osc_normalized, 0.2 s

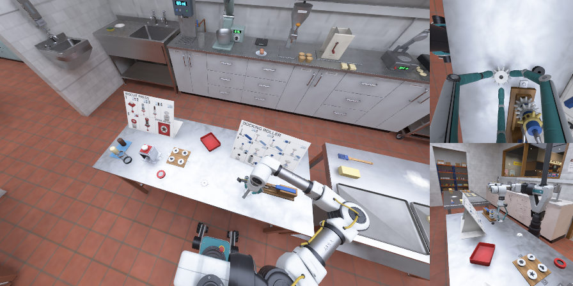R 430 -145 30, 0 0 -100, 86 -52 0, 46, tips 0 -30 199, 25 14 199, -25 14 199. Camera 150 7 951, 54 12 -83, 20 -98 0

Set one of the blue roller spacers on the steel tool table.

[0.069, -0.079, 0.248, 0.002, 0.000, 0.014, 0.36, 0.000, 0.000, 0.000, 0.000, 0.000, 0.000, 0.000, 0.000, 0.000]
